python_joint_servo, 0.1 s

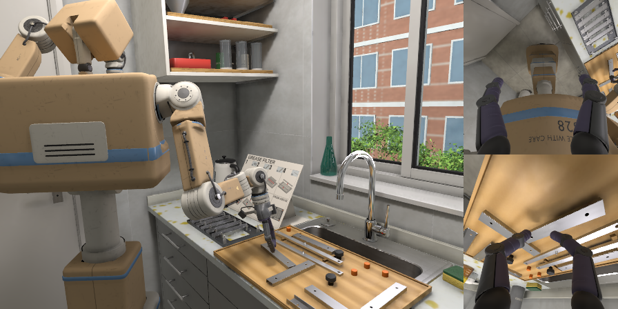R joints -29 6 34 117 30 -99 -47, 76 -534 70, -17 -22 -96, 97 -21 -12, 32, tips 0 -24 146, 0 24 146. L joints 147 -6 -103 89 -70 57 -81, 284 14 504, 0 0 -100, 0 -100 0, 126, tips 0 75 146, 0 -74 147. Torso joints 660. Base. Camera -894 -419 552, 99 1 -17, 0 -100 -4
right.servo_j([-0.505, 0.107, 0.586, 2.041, 0.526, -1.722, -0.822])
right.gripper.move(0.032)
right.move_thumb(0.000, -0.024, 0.146)
right.move_index(0.000, 0.024, 0.146)
left.servo_j([2.573, -0.111, -1.794, 1.545, -1.214, 1.001, -1.411])
left.gripper.move(0.126)
left.move_thumb(0.000, 0.075, 0.146)
left.move_index(0.000, -0.074, 0.147)
torso.move(0.660)
base.move(0.000, 0.000, 0.000)

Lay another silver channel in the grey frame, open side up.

right.servo_j([-0.502, 0.076, 0.754, 1.977, 0.563, -1.724, -0.890])
right.move_index(0.000, 0.023, 0.146)
